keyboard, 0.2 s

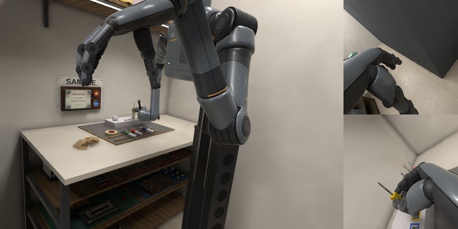R -235 281 1414, -78 15 61, 61 -2 79, 9, tips 17 34 123, 25 59 125, 6 59 124, -14 42 56. L -82 18 346, -1 100 0, 89 1 45, 96, tips 17 13 122, 29 -106 123, 6 -107 125, -18 -107 121. Base. Camera 402, 2 20 98, 99 -11 0

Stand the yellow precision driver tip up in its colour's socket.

R> f6 s1 x9
